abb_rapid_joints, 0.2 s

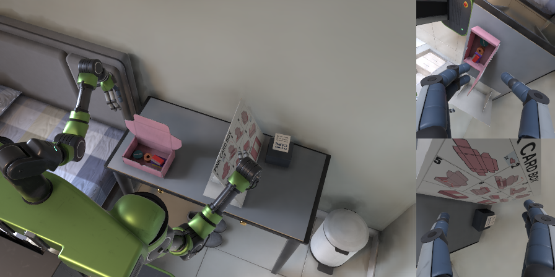R joints 23 14 104 0 -109 -53, 604 -367 243, 66 28 -70, 57 42 71, 126, tips 0 -75 146, 12 74 147, -12 74 147. L joints 13 39 74 12 -91 -161, 683 278 293, -20 -42 -88, 89 31 -35, 54, tips 0 36 145, 12 -35 147, -12 -35 147. Torso joints 686. Base. Camera -159 -491 1633, 51 20 -84, 37 -93 1
T_ROB_R: MoveAbsJ [23.3,14.2,103.5,0.2,-108.7,-52.9], vmax, fine, tool0;
T_ROB_R: g_MoveTo 126.1;
T_ROB_R: Set_thumb [0.0,-75.5,145.7];
T_ROB_R: Set_index [11.5,74.1,146.7];
T_ROB_R: Set_middle [-11.5,74.3,146.6];
T_ROB_L: MoveAbsJ [12.6,39.5,74.5,12.4,-90.8,-160.8], vmax, fine, tool0;
T_ROB_L: g_MoveTo 53.7;
T_ROB_L: Set_thumb [0.0,35.8,145.3];
T_ROB_L: Set_index [11.5,-34.9,146.7];
T_ROB_L: Set_middle [-11.5,-35.0,146.8];
Set_torso [686.0];
Set_base [0.0,0.0,0.0];

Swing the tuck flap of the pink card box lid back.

T_ROB_R: MoveAbsJ [24.1,7.8,114.6,5.5,-109.7,-49.4], vmax, fine, tool0;
T_ROB_R: g_MoveTo 111.2;
T_ROB_R: Set_thumb [0.0,-63.5,145.7];
T_ROB_R: Set_index [11.5,62.1,146.7];
T_ROB_R: Set_middle [-11.5,62.3,146.6];
T_ROB_L: MoveAbsJ [12.6,39.1,73.8,12.4,-89.9,-161.0], vmax, fine, tool0;
T_ROB_L: g_MoveTo 45.2;
T_ROB_L: Set_thumb [0.0,29.8,144.3];
T_ROB_L: Set_index [11.5,-30.0,145.7];
T_ROB_L: Set_middle [-11.5,-30.0,145.8];
Set_base [-0.1,0.1,0.0];
